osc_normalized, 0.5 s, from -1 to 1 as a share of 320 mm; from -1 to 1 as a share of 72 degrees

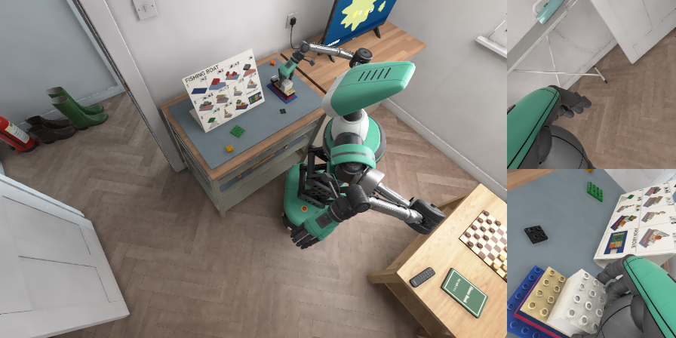R 383 -406 85, 3 -1 -100, 69 73 1, 39, tips 14 10 124, 15 83 125, 6 45 63, -10 43 56, -22 42 51. L 245 500 265, 0 1 -100, -77 -64 0, 96, tips 15 12 123, 21 -106 124, 4 -106 125, -13 -107 122, -28 -104 102. Base. Camera 436 716 1054, 4 -46 -88, -99 -16 4

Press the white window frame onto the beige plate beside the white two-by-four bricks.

[0.000, 0.000, 0.004, 0.000, 0.000, 0.000, -0.03, -0.009, -0.087, 0.007, -0.007, 0.091, 0.009, 0.000, -0.002, 0.019, 0.001, -0.005, 0.013, -0.002, -0.002, 0.009, 0.000, 0.000, 0.000, 0.000, 0.000, 0.000, -1.00, 0.000, 0.000, 0.000, 0.000, 0.000, 0.000, 0.000, 0.000, 0.000, 0.000, 0.000, 0.000, 0.000, 0.000, 0.000, 0.000, 0.000, 0.000]
